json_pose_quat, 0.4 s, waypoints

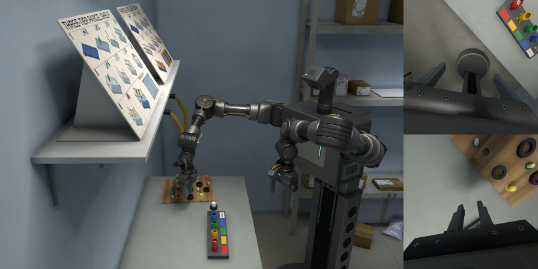R 540 -372 102, 0 0 -100, -86 -50 0, 30. L 369 117 286, 0 0 -100, 0 -100 0, 110. Base. Camera 1267 1041 1060, -46 -80 -37, -87 50 -1
{"right": {"position": [0.540, -0.372, 0.102], "rotation": [0.000, -0.867, 0.498, 0.001], "gripper": 0.030}, "left": {"position": [0.369, 0.117, 0.286], "rotation": [0.001, 1.000, 0.001, 0.000], "gripper": 0.110}, "base": [0.000, 0.000, 0.000]}

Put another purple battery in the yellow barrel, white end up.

{"right": {"position": [0.513, -0.536, 0.089], "rotation": [-0.001, -0.867, 0.499, 0.000]}, "left": {"rotation": [0.000, 1.000, 0.001, 0.000]}}
